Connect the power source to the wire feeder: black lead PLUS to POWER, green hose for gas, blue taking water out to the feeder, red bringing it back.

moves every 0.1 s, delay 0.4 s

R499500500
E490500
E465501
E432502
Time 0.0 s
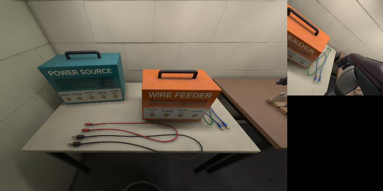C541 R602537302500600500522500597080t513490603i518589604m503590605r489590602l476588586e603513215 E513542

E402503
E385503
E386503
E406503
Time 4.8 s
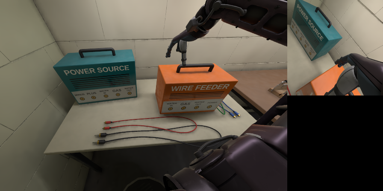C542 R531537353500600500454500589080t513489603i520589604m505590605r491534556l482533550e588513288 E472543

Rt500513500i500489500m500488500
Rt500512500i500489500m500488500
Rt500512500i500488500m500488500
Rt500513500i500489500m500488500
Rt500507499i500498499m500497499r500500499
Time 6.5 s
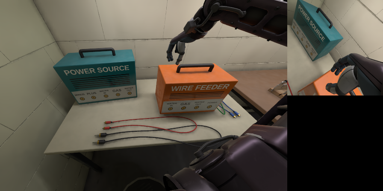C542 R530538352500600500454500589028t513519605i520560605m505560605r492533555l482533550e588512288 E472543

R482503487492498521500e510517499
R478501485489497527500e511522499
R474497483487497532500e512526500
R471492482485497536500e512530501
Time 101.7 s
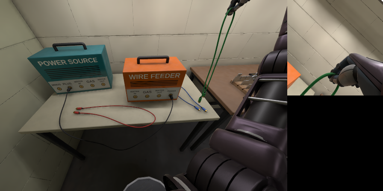C542 R588500384493588546486453587000t513538604i520539605m504537605r491536547l482535542e582523303 E472543

hold
hold
hold
hold
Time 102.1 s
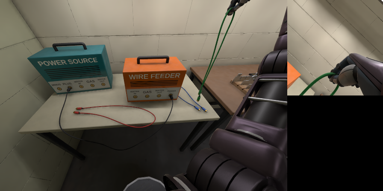C542 R588500384493588546486453587000t513538604i520539605m504537605r491536547l482535542e582523303 E472543

hold
hold
hold
hold
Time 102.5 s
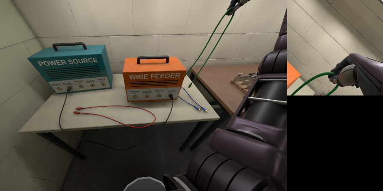C542 R588500384493588546486453587000t513538604i520539605m504537605r491536547l482535542e582523303 E472543

hold
hold
hold
hold
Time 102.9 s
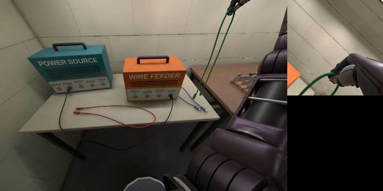C542 R588500384493588546486453587000t513538604i520539605m504537605r491536547l482535542e582523303 E472543

hold
hold
hold
hold
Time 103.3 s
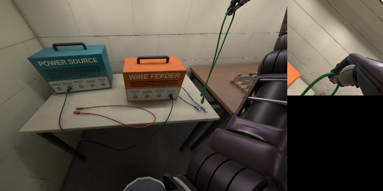C542 R588500384493588546486453587000t513538604i520539605m504537605r491536547l482535542e582523303 E472543

hold
hold
hold
hold
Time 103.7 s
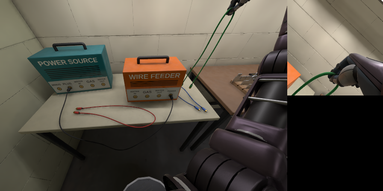C542 R588500384493588546486453587000t513538604i520539605m504537605r491536547l482535542e582523303 E472543

hold
hold
hold
hold
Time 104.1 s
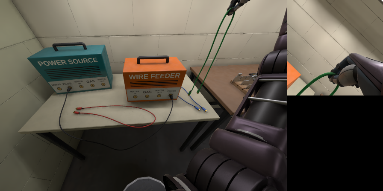C542 R588500384493588546486453587000t513538604i520539605m504537605r491536547l482535542e582523303 E472543

hold
hold
hold
hold
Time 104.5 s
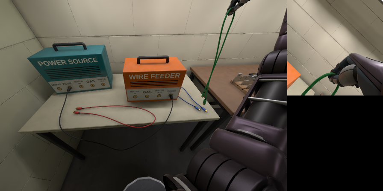C542 R588500384493588546486453587000t513538604i520539605m504537605r491536547l482535542e582523303 E472543

hold
hold
hold
hold
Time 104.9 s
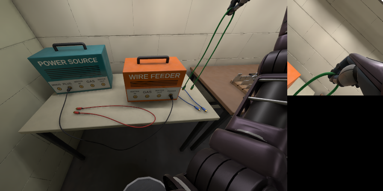C542 R588500384493588546486453587000t513538604i520539605m504537605r491536547l482535542e582523303 E472543

hold
hold
hold
hold
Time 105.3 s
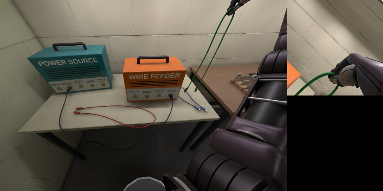C542 R588500384493588546486453587000t513538604i520539605m504537605r491536547l482535542e582523303 E472543

hold
hold
hold
hold
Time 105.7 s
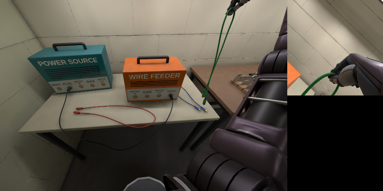C542 R588500384493588546486453587000t513538604i520539605m504537605r491536547l482535542e582523303 E472543

hold
hold
hold
hold
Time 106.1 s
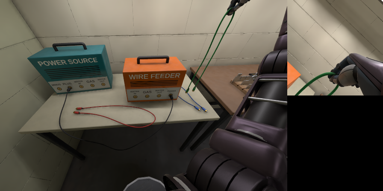C542 R588500384493588546486453587000t513538604i520539605m504537605r491536547l482535542e582523303 E472543

hold
R492497491503499500500
R485495483505498501500
R482495479506497502500
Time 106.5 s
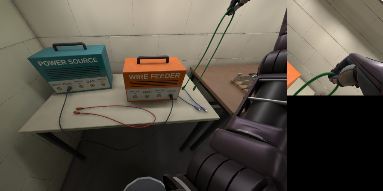C542 R588500384493588546486453587000t513538604i520539605m504537605r491536547l482535542e582523303 E472543

R480495480506497502500
R477496480506496501500
R474496480506495501500
R469495479507494502500
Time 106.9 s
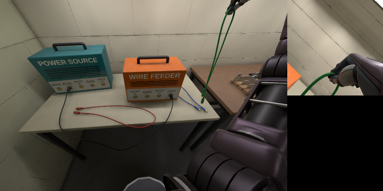C542 R585499382492587549485450585000t513538604i520539605m504537605r491536547l482535542e585526302 E472543

R465495478507493503500
R461495477507492503500
R457496477507490502500
R454496479507490502500
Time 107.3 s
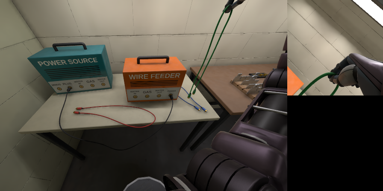C542 R578498375489582556482443580000t513538604i520539605m504537605r491536547l482535542e590533299 E472543

R451497481506489503500
R449497483505488503500
R449498485505488503500e499497500
R451498488505488503500
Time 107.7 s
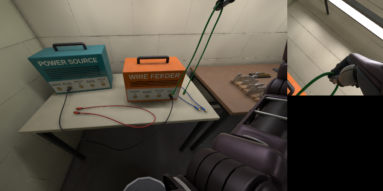C542 R561496365479575563476434571000t513538604i520539605m504537605r491536547l482535542e593538297 E472543

R453498489504488502500
R457499491503489502500
R462499492502491502500
R467500493502492502500
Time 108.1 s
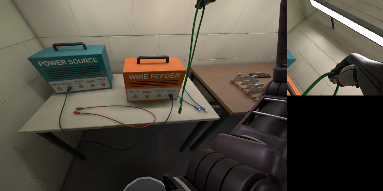C542 R543495359468569565469428562000t513538604i520539605m504537605r491536547l482535542e593538297 E472543

R471499493502493502500
R477499495502494501500
R481499496501495501500
R485499496501496501500
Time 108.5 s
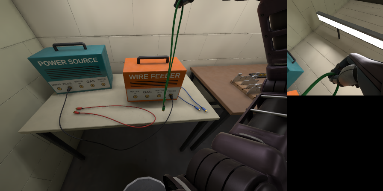C542 R523494355455564562462423552000t513538604i520539605m504537605r491536547l482535542e591535299 E472543

R490499497
R494499498
R497500499500499500500
R499500499
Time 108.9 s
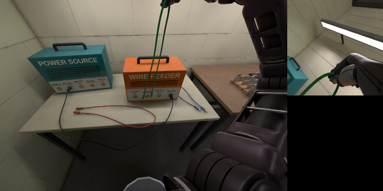C542 R513494353448562559459422547000t513538604i520539605m504537605r491536547l482535542e589534301 E472543

hold
hold
hold
hold
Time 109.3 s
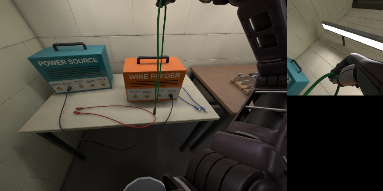C542 R510494352447561559459421545000t513538604i520539605m504537605r491536547l482535542e588533302 E472543

B504503500
B509510500
B516519500
B523528500
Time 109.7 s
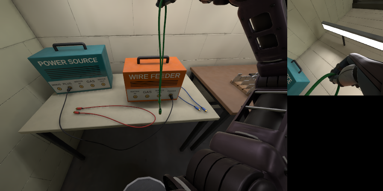C542 R510494352446561558459421545000t513538604i520539605m504537605r491536547l482535542e588533302 E472543

B529534500
B533540500
B537545500
B540548500
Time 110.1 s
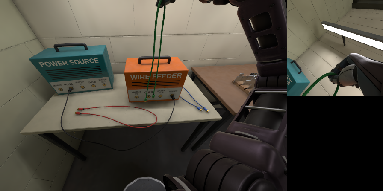C542 R510494352446561558459421545000t513538604i520539605m504537605r491536547l482535542e585533303 E472543

B543550500
B543551500
B543551500
B541549500
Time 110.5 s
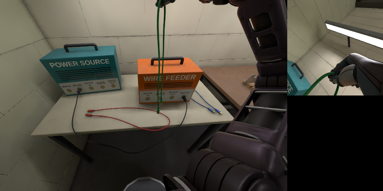C542 R510494352446561558459421545000t513538604i520539605m504537604r491536547l482535542e587533302 E472543

B539546500
B535542500
B530535500
B524529500
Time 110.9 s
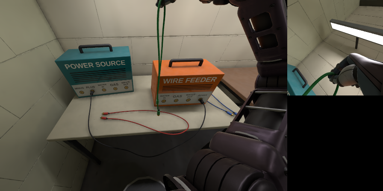C542 R510494352447561558458421545000t513538604i520539605m504537604r491536547l482535542e588533302 E472543

B518522500
B512515500
hold
hold
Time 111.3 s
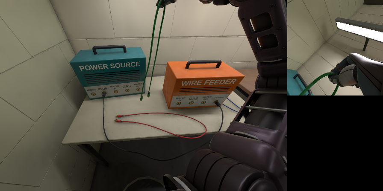C542 R511494352447562558458421545000t513538604i520539605m504537605r491536547l482535542e587533302 E472543

hold
hold
hold
hold
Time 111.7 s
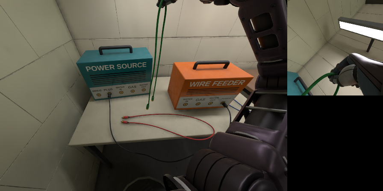C542 R511494352447562558458421545000t513538604i520539605m504537604r491536547l482535542e590533302 E472543

hold
hold
hold
hold
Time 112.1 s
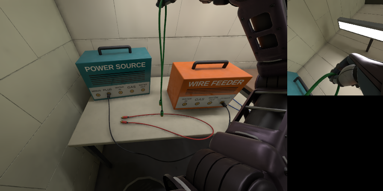C542 R510494352446561558459421545000t513538604i520539605m504537604r491536547l482535542e588533302 E472543

hold
hold
hold
hold
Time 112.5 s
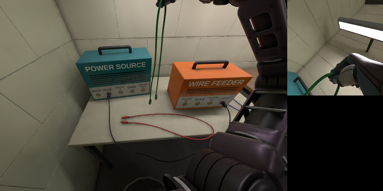C542 R510494352446561558459421545000t513538604i520539605m504537604r491536547l482535542e588533302 E472543

hold
hold
hold
hold
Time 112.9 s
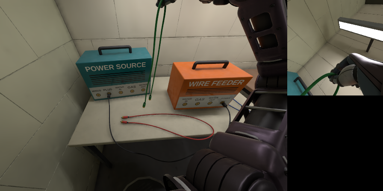C542 R510494352447561558459421545000t513538604i520539605m504537605r491536547l482535542e588533302 E472543

hold
hold
hold
hold
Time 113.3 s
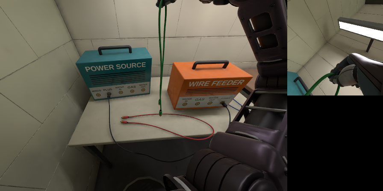C542 R510494352447561558459421545000t513538604i520539605m504537604r491536547l482535542e588533302 E472543

hold
hold
hold
hold
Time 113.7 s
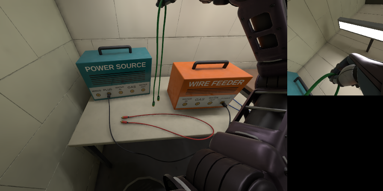C542 R510494352447561558459421545000t513538604i520539605m504537604r491536547l482535542e588533302 E472543

hold
hold
hold
hold
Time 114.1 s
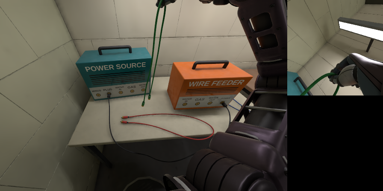C542 R510494352447561558459421545000t513538604i520539605m504537605r491536547l482535542e588533302 E472543

hold
hold
R498500500
R498500505
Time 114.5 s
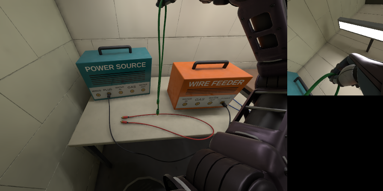C542 R510494352447561558459421545000t513538604i520539605m504537604r491536547l482535542e588533302 E472543

R497501510
R496502514
R495502517
R495502520
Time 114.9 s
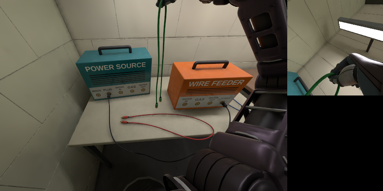C542 R510494352447561558459421545000t513538604i520539605m504537604r491536547l482535542e588533302 E472543

R495502523
R495502524
R495503524500501500500
R495503524
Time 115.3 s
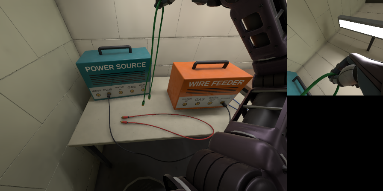C542 R509495358447562558458421545000t513538604i520539605m504537604r491536547l482535542e587533304 E472543

R495503524
R496503522
R496504520
R499507515500500499500
